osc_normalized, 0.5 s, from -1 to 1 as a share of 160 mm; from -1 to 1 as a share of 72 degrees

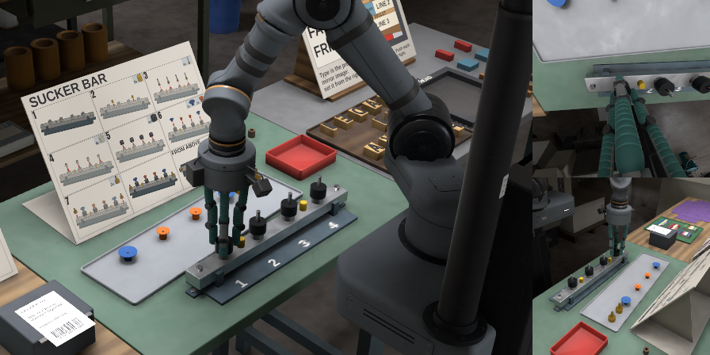R 440 111 80, 0 0 -100, 66 -75 0, 32. Camera -468 1064 1046, 55 -64 -53, -74 -67 5

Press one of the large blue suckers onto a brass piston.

[0.000, -0.001, 0.000, 0.000, 0.000, -0.002, 0.35]
